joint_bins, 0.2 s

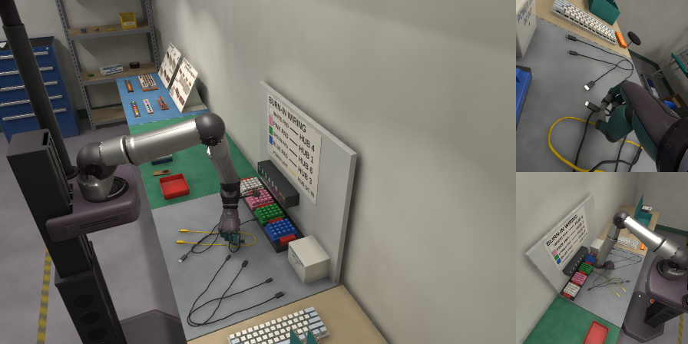R joints 14 77 27 91 106 -67 0, 461 -61 837, 5 -4 -100, -48 -88 1, 0, tips 17 38 107, 19 52 109, 6 45 62, -11 43 55, -22 42 50. Torso joints 856. Base. Camera 150 -1076 1838, 31 78 -54, 92 -38 -2

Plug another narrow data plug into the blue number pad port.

126 129 127 122 123 127 117 0 128 128 128 128 128 128 128 128 128 128 128 128 128 128 128 128 128 128 128
